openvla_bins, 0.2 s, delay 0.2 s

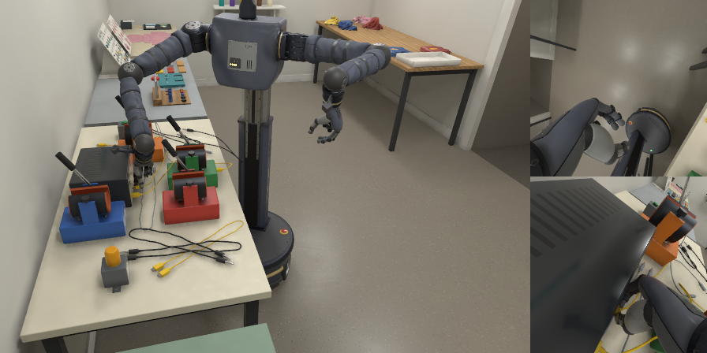R -502 34 1585, -9 95 31, -33 -32 89, 7, tips 6 40 123, 25 60 126, 7 63 126, -10 43 55, -22 41 51. L 175 -142 1357, -57 41 71, -76 -59 -28, 27, tips 15 -26 124, 24 -68 126, 6 -68 125, -10 -40 66, -22 -39 60. Base. Camera 1711, 4 -85 -52

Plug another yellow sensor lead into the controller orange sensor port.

125 129 127 128 128 128 0 128 128 128 128 128 128 128 128 128 128 128 128 128 128 128 128 128 128 128 128 128 73 128 128 128 128 128 128 128 128 128 128 128 128 128 128 128 128 128 128
